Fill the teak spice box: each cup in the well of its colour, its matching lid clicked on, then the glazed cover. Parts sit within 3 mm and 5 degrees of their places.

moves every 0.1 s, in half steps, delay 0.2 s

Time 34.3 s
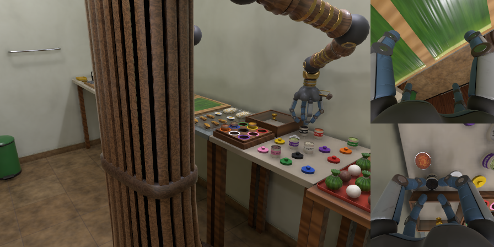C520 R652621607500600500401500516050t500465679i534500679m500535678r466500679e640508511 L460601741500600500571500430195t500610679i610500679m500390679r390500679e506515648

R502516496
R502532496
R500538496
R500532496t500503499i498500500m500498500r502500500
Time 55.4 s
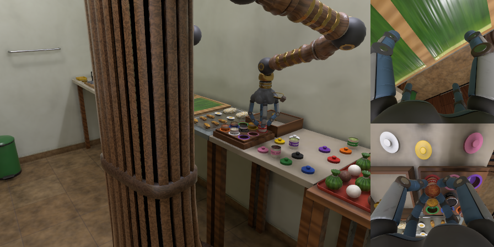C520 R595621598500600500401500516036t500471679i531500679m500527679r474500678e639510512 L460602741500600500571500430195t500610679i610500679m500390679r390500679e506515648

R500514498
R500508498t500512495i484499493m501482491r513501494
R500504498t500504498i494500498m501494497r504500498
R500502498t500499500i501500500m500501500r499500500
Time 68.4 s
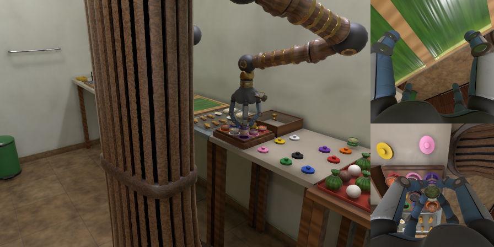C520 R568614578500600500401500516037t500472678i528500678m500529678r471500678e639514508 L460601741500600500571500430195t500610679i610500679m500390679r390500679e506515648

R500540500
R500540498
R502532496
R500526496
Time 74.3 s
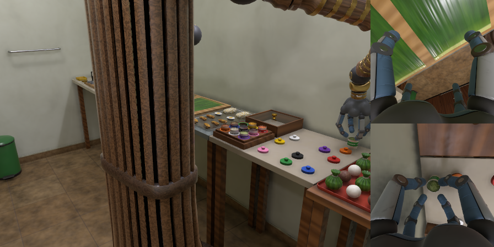C520 R693626565514598510402512517050t500465679i534500679m500535679r465500679e649503475 L460601740500600500571500430195t500610679i610500679m500390679r390500679e506515648

R498514498t500505500r505500500
R498506498t500505500i495500500m500495500r505500500
R498502498t500505500i495500500m500495500r505500500
Rt500501499i498500499m500498499r502500499
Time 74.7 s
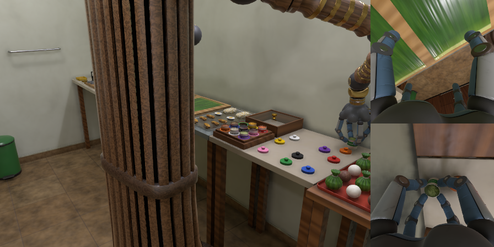C520 R693631565514598510402512517043t500469679i531500679m500531679r469500679e648505476 L460601741500600500571500430195t500610679i610500679m500390679r390500679e506515648

Rt500506496i491500495m500491495r509500495
Rt500511494i484500491m500484491r517500491
Rt500515493i480500489m500479489r521500489
R500496498m500480490r520500490
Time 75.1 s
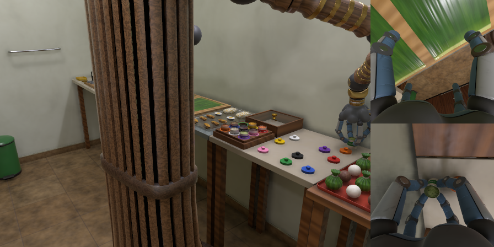C520 R693631565514598510402512517039t500471678i529500678m500529678r471500679e648506476 L460601741500600500571500430195t500610679i610500679m500390679r390500679e506515648

R496482498t500513494e504488510
R486468503
R463462518
R437462531
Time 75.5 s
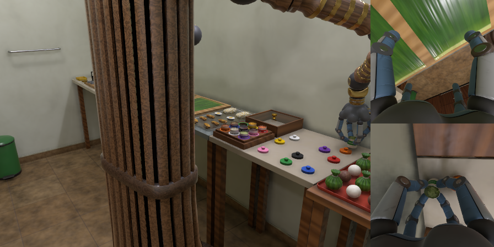C520 R693629565515598510402513517037t500472678i528500678m501528678r472500678e648504476 L460601741500600500571500430195t500610679i610500679m500390679r390500679e506515648

R418466540e505482524
R408472544e503484534
R404476548e500494538
R404480548498500502500e498498542
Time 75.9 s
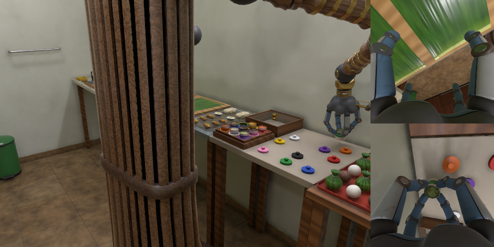C520 R678622572515598510402513517037t500472678i528500678m501529678r472500678e650498476 L460601740500600500571500430195t500610679i610500679m500390679r390500679e506515648

R404484546e496502546
R404486546e494504548
R404486544e492506552
R404488546e490508554
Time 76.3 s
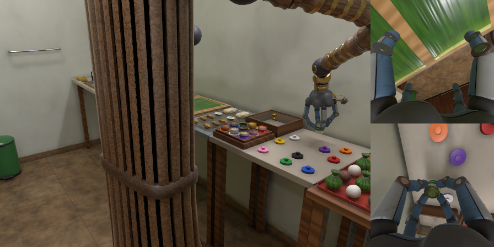C520 R657618583514598510402513517037t500472678i528500678m501528678r472500678e650497484 L460601741500600500571500430195t500610679i610500679m500390679r390500679e506515648

R404488546i481501491m499481491r519499491e486512559
R404488546e485512561
R402490546e481514565
R404490546500500502500e479514567
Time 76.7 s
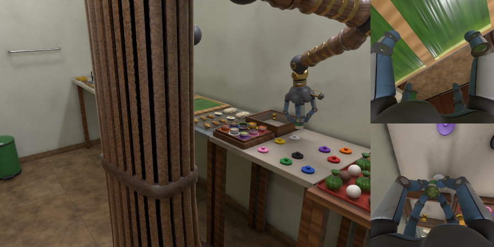C520 R634615595514598510402513517037t500472678i528500678m500529678r472500678e647498498 L460601741500600500571500430195t500610679i610500679m500390679r390500679e506515648

R406490546e475514569
R404492546e471516571
R404494544e467518571
R404496544e463518572
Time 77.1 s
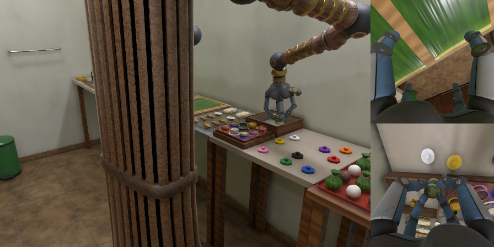C520 R615613605514599509402512517037t500472678i528500678m500529678r472500678e644500508 L460601741500600500571500430195t500610679i610500679m500390679r390500679e506515648

R406494546e459518574
R406494546e455518574
R408498542e451518572
R414500540e451518564
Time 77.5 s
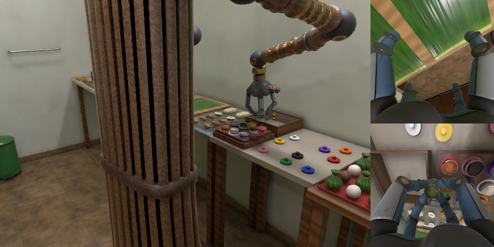C520 R594613615514599509402512517037t500472678i528500678m500529678r472500678e636503524 L460602741500600500571500430195t500610679i610500679m500390679r390500679e506515648

R433504531e458516550
R455508518
R478504507
hold
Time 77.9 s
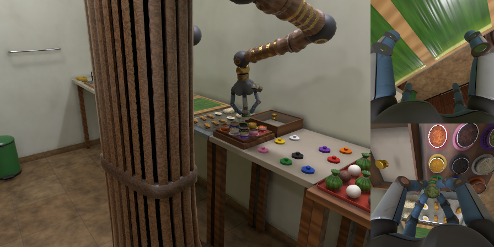C520 R577614624514599509402512517037t500472678i528500678m500529678r472500678e626506538 L460602741500600500571500430195t500610679i610500679m500390679r390500679e506515648

hold
hold
hold
hold
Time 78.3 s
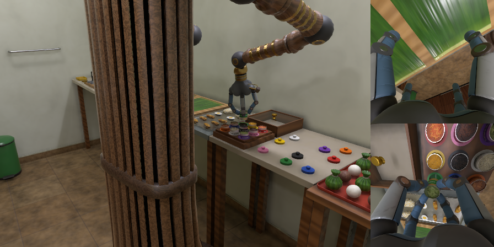C520 R576614624513599509402512517037t500472678i528500678m500529678r472500678e625508539 L460601741500600500571500430195t500610679i610500679m500390679r390500679e506515648

hold
hold
R502498496
hold
hold
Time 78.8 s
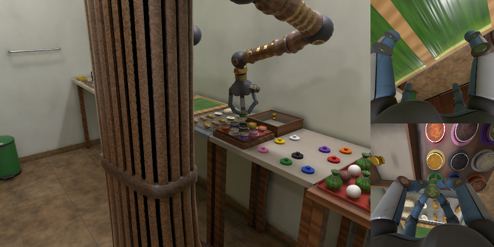C520 R576614625513599510402512517037t500472678i528500678m500529678r472500678e625508539 L460602741500600500571500430195t500610679i610500679m500390679r390500679e506515648

hold
R500518498
R500538498
R498540496
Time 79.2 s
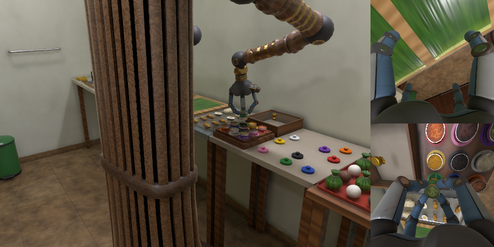C520 R576616625514599510402512517037t500472678i528500678m500529678r472500678e624508539 L460601741500600500571500430195t500610679i610500679m500390679r390500679e506515648

R500532496
R500524496
R500520496
R500514496
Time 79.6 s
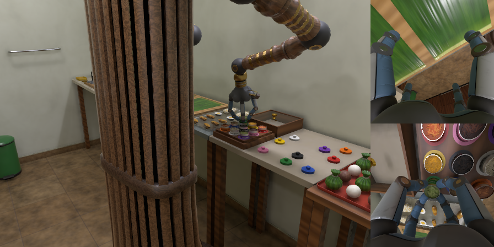C520 R576623625513599509402512517037t500472678i528500678m500529678r472500678e623512539 L460602741500600500571500430195t500610679i610500679m500390679r390500679e506515648

R500508496t500510495i485501493m499485493r514499493e494502506
R500504498t500503499i495500498m500495498r505500498
Rt500499500i501500500m500501500r499500500
R500500496t500499500i501500500m500501500r499500500
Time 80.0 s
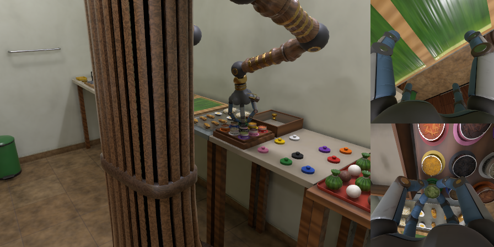C520 R576626624513599510402512517037t500472678i528500678m500529678r471500678e622514539 L460602741500600500571500430195t500610679i610500679m500390679r390500679e506515648

Rt500498500i502500500m500502500r498500500
Rt500498500i502500500m500502500r498500500
Rt500494500i505500500m500505500r495500500
Ri505500500m500505500r495500500
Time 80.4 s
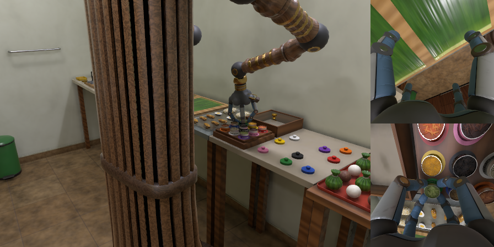C520 R576627624513599510402512517042t500469679i531500679m500531679r469500679e621514540 L460602741500600500571500430195t500610679i610500679m500390679r390500679e506515648

hold
R500496498i503500500
R500480498
R502466494t500502500i498500500m500498500r502500500
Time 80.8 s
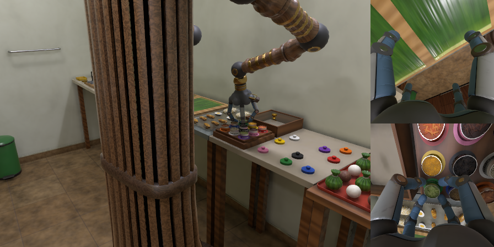C520 R576626624513599510402512517052t500464679i536500679m500536679r464500679e621514540 L460602741500600500571500430195t500610679i610500679m500390679r390500679e506515648

R505464480498500502500t500508500i491500500m500492500r508500500
R510472462t500511500i489500500m500489500r511500500
R519480435498500502500t500511500i489500500m500489500r512500500e538486456
R528488411498500504500t500503499i495500498m500495498r505500498e547486438
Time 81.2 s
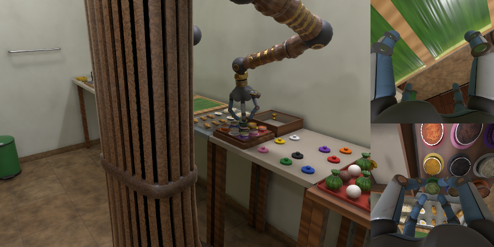C520 R576620622513599509402511517045t500468679i532500679m500532679r467500679e624512538 L460602741500600500571500430195t500610679i610500679m500390679r390500679e506515648

R530494401496500504500t500501500i499500500m500499500r501500500
R530498399496500504500t500502499i497500499m500497499r503500499
R532500399496500504500t500508497i490500496m500490496r510500496
R532500399496500504500t500502501i498500501m500497501r502500501e539486420
